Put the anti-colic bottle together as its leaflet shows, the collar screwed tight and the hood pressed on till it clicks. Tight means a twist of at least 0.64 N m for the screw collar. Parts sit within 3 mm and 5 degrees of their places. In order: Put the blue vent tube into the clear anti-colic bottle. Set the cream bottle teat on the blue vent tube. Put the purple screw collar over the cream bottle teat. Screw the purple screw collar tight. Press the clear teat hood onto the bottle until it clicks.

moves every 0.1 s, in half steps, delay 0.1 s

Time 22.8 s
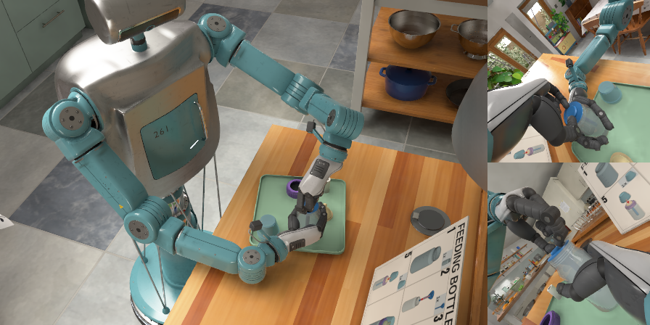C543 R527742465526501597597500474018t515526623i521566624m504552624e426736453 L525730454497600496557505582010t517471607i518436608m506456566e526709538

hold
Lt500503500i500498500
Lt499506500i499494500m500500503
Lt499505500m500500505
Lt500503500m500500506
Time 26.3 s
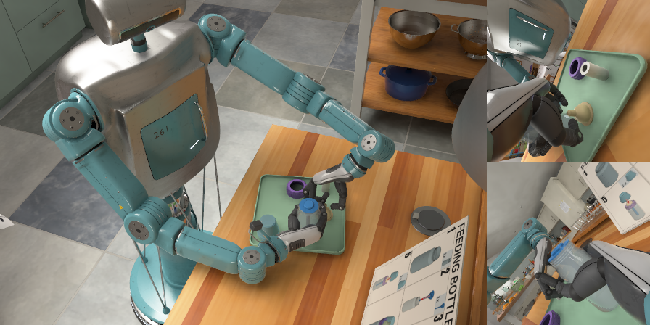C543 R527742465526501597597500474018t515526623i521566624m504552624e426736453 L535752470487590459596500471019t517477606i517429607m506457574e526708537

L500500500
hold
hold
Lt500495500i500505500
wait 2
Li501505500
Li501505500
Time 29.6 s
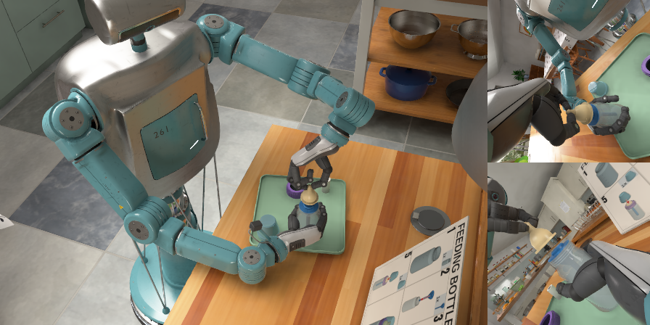C543 R527742465526501597597500474018t515526623i521566624m504552624e426736453 L524717454504591458600500508001t518466606i519444608m507456567e530696537

L498500499498500499500
L500500500
hold
L502502501499500502500
L502506501498500504500
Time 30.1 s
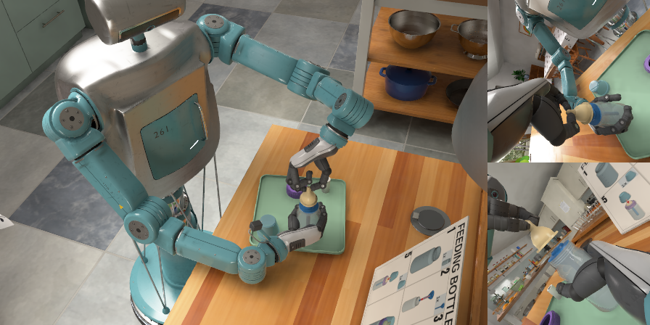C543 R527742465526501597597500474018t515526623i521566624m504552624e426736453 L523717454504590457600500508001t518466606i519444608m507456567e529696536

L504512500497500505500
L505518498495500504500
L503522499495500504500
L500518500
L500510500
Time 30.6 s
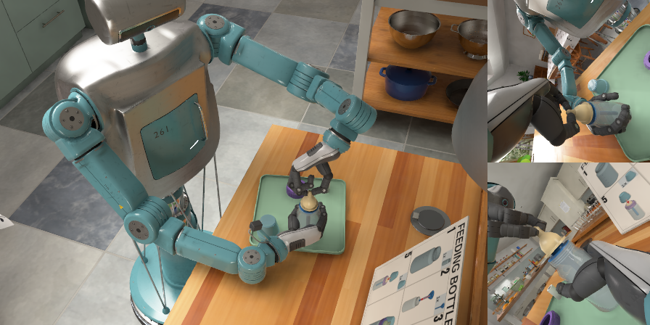C543 R527742465526501597597500474018t515526623i521566624m504552624e426736453 L524721454500589455600504508001t518466606i519444608m507456567e529699537

hold
hold
hold
Lt499500500i500502499
Lt500499500i500501500
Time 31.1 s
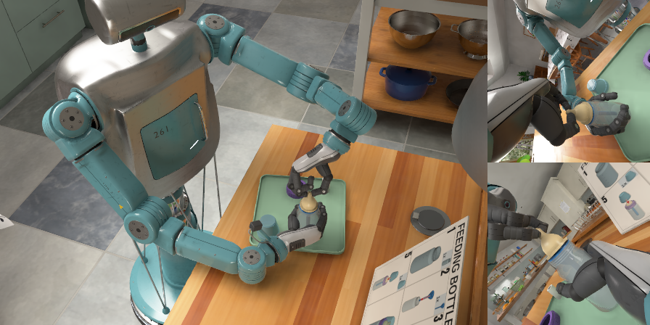C543 R527742465526501597597500474018t515526623i521566624m504552624e426736453 L524721453500589454600504508001t518466606i519444608m507456567e529700537

L500502500t500501500i500499500
Lt500502500i500498500
Lt500503500i500498500
Lt500503500i499497500
Lt500507500i499490500m500500503
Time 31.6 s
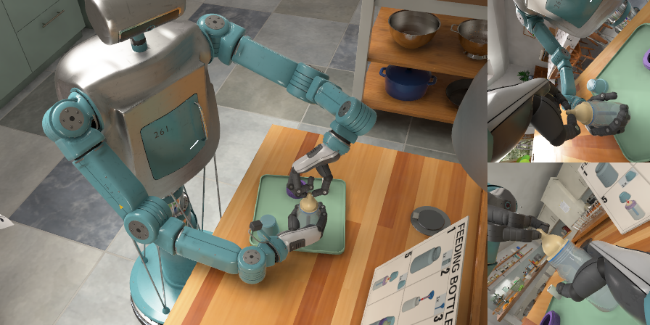C543 R527742465526501597597500474018t515526623i521566624m504552624e426736453 L524722453500589455600504508004t518469606i519442608m507456567e529700537

Lt499505500m500500505
Lm500500506
hold
L500494500m500500503
L500484500
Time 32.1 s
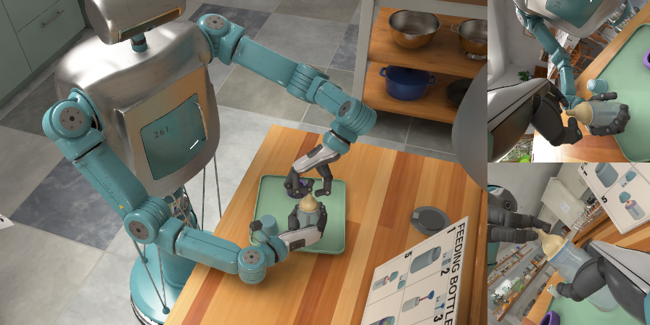C543 R527742465526501597597500474018t515526623i521566624m504552624e426736453 L524722454500589455600504508015t517474606i518432608m507457573e529700537

L500472504503494504500
L500464509504486509500
L498470517507472513500e517498532
L497486528509458518500
L495502536511450522500
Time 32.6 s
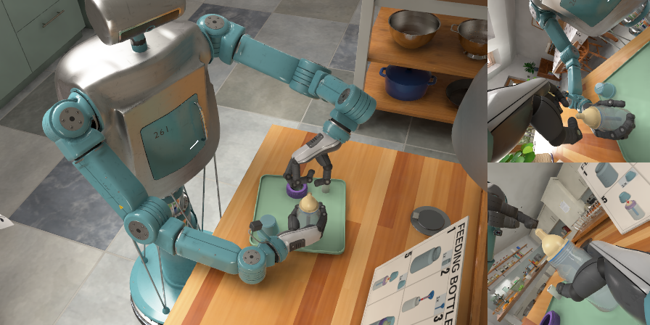C543 R527742465526501597597500474018t515526623i521566624m504552624e426736453 L524715456501591458597510523015t517474606i518432608m507457574e531698540

L496510538512446524500
L497516537512444524500
L496520538513442523500
L494524537514440521500
L494524537512440520500
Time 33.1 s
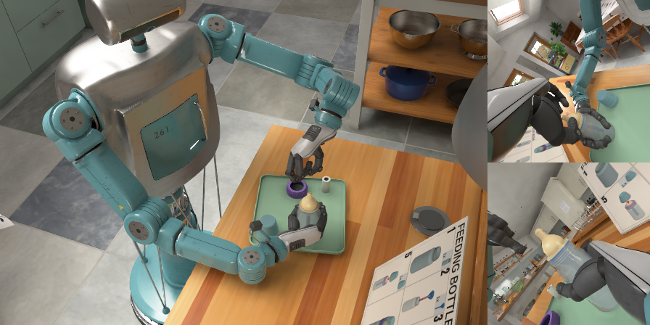C543 R527742465526501597597500474018t515526623i521566624m504552624e426736453 L523719467501595469570522568015t517474606i518432608m507457574e535706558

L494528537513440518500
L496530538513440518500
L496532538512438515500
L496532538513438514500
L494534537514438512500
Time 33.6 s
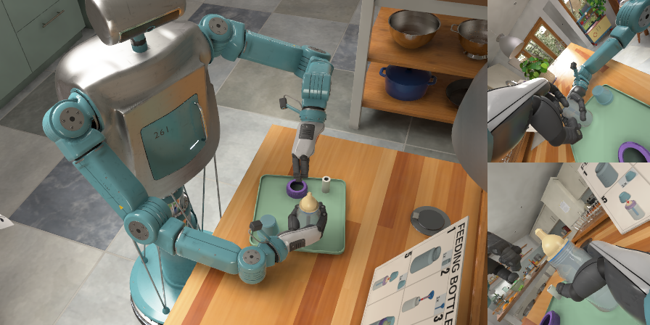C543 R527742465526501597597500474018t515526623i521566624m504552624e426736453 L522726477501598480520519596015t517474606i518432608m507457574e535710574

L494536537512438511500
L494538537513438509500
L496538538514438507500
L497538537513438505500
L496538534512442504500
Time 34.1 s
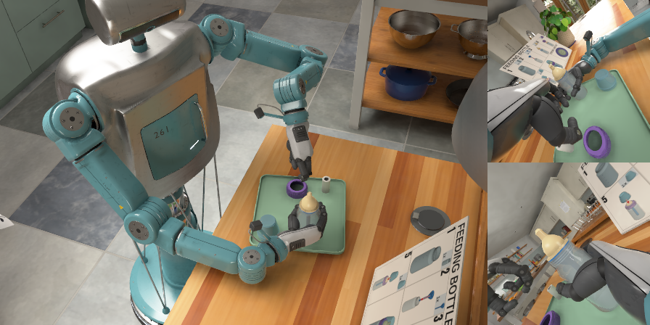C543 R527742465526501597597500474018t515526623i521566624m504552624e426736453 L520736487500600492464507593015t517474606i518432608m507457574e533713580

L495534527512452504500
L497524519508466502500
L499514511505480498500
hold
L499502502502498501500
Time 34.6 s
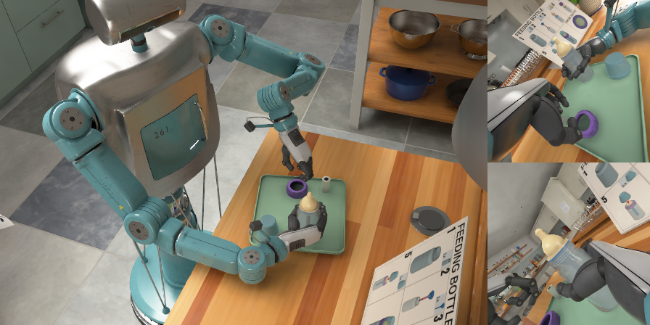C543 R527742465526501597597500474018t515526623i521566624m504552624e426736453 L520742493500600499436501577015t517474606i518432608m507457574e531718577

hold
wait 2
Lt501502504i499496506m499500504
Lt501512514i499485515m499497521
Lt500525518i501471517m498475543
Lt499532513i503468509m498451545
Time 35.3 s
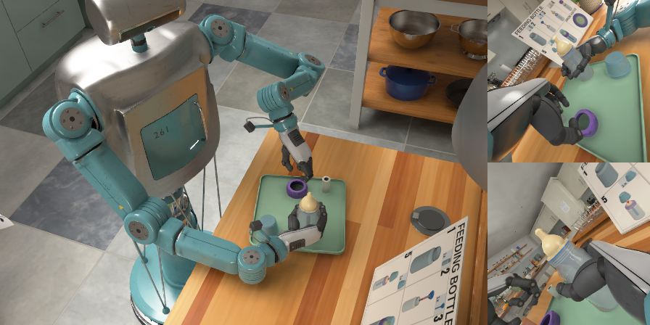C543 R527742465526501597597500474018t515526623i521566624m504552624e426736453 L520743493500600499436500576020t518477611i516427615m506457580e531718577

Lt500526504i505479501m499442529
Lt498514499i504491498
Lt498507498m500479500
Lt498503499
hold
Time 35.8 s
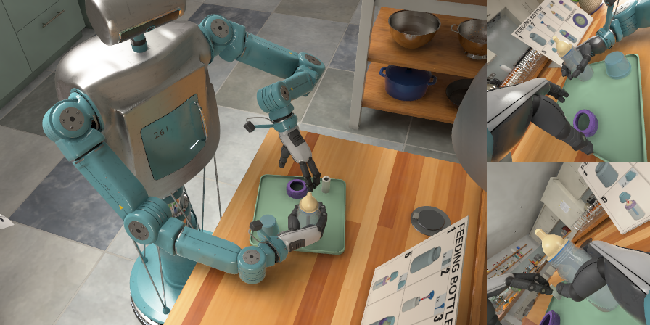C543 R527742465526501597597500474018t515526623i521566624m504552624e426736453 L520743493500600499436500577096t516511624i521395624m504396626e531718577

Lt499492501i500508501m500505500
L500504500t500488501i500514501m500511500
L500506500t500488501i500515501m500513500
L500510500t500488500i500506500m500512500
L498514499503502499500t500495500i500505500m500505500
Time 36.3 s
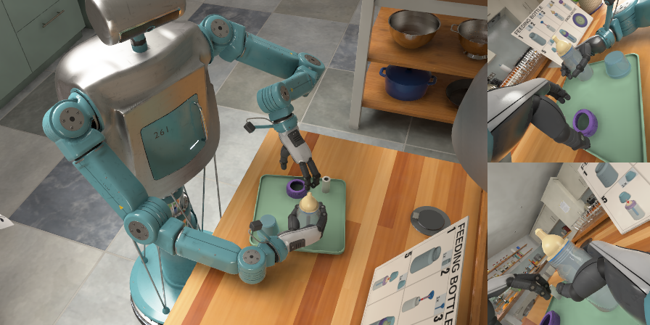C543 R527742465526501597597500474018t515526623i521566624m504552624e426736453 L520743493500600499436500577081t515501624i521407625m504404625e531719577

L498516499t500495500m500505500
L498516499t500496500i500504500m500501500
L499516502t500499500i500501500
L500516500m500502500
L500516500t500501500
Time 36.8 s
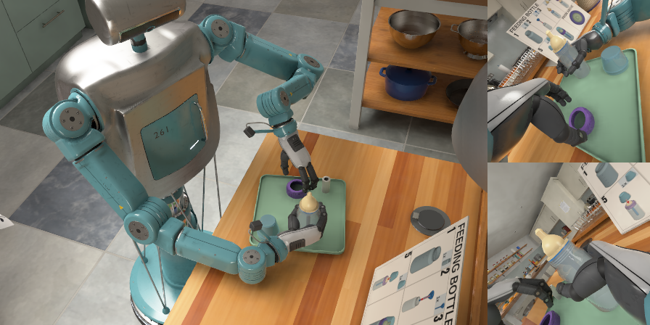C543 R527742465526501597597500474018t515526623i521566624m504552624e426736453 L519747493500600501436499577067t515493624i521413625m504410625e530720577

L500516500
L500514500
L500516500
L500518500
L500520500
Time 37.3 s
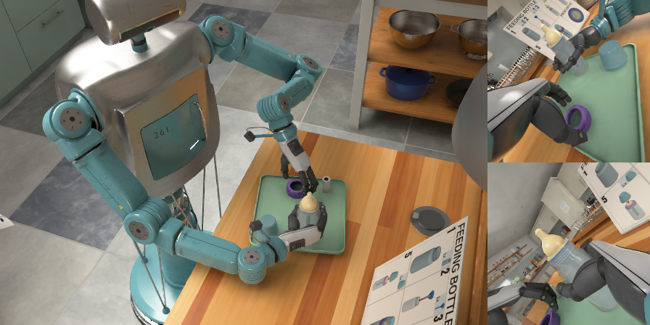C543 R527742465526501597597500474018t515526623i521566624m504552624e426736453 L519751493500600501436500577067t515494624i521412625m504412625e529722578

L500516500
L500512500
hold
hold
hold
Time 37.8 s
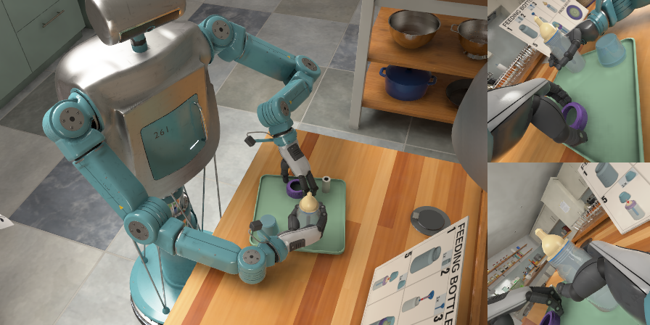C543 R527742465526501597597500474018t515526623i521566624m504552624e426736453 L519755493500600501436500577067t515494624i521412625m504412625e528723580

Lt500496500i500505500m500504500
Lt500495500i500506500m500505500
Lm500505500
Lt500495500i500505500m500505500
Lt500496500i500505500m500505500
Lt500496500i500505500m500505500
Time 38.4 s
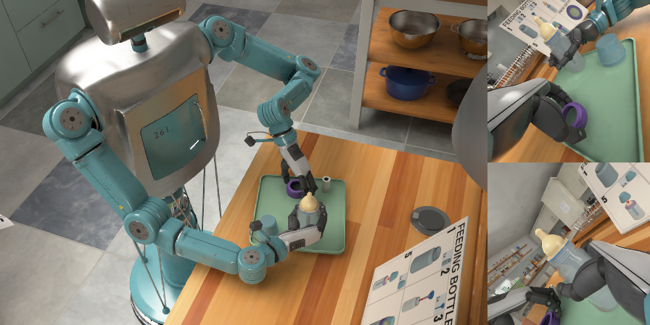C543 R527742465526501597597500474018t515526623i521566624m504552624e426736453 L519755493500600501436500577056t516489624i521419625m504418625e528723580

Lt500498500i500501500m499500500
Lt500492500i500504500m500501500
Lt500485498i499507499m500503499
Lt500483498i499509499m501505499
L500498500t501483498i499511499m500507499
L500492500i500512499
L501480498500498500500
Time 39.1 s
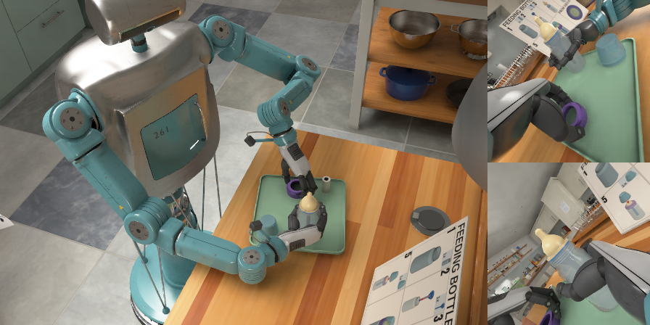C543 R527742465526501597597500474018t515526623i521566624m504552624e426736453 L519754493500600501436499577051t515487624i521421625m504420625e528723580

L502456492500492500500
L502434483500482500500e513480450
L502418474500470500500e513476423
L504410466500462500500e516458405
L507414461500456500500e519436399
